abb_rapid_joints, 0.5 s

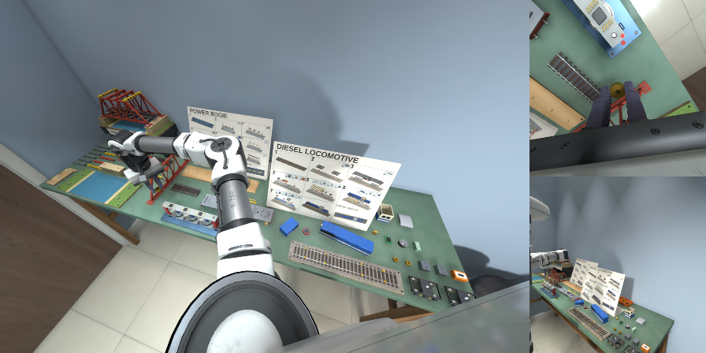R joints 6 93 -98 71 -85 83 -149, 793 302 118, 1 0 -100, -54 84 0, 21. Torso joints 684. Base. Camera 247 -19 675, 66 -16 -73, -23 -97 0
MoveAbsJ [6.3,93.0,-97.9,70.5,-84.8,83.2,-148.7], vmax, fine, tool0;
g_MoveTo 20.6;
Set_torso [683.9];
Set_base [0.0,0.0,0.0];

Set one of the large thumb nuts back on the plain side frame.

MoveAbsJ [13.2,95.2,-96.6,85.5,-84.5,83.7,-152.7], vmax, fine, tool0;
g_MoveTo 0.0;
Set_base [0.0,-0.2,0.0];
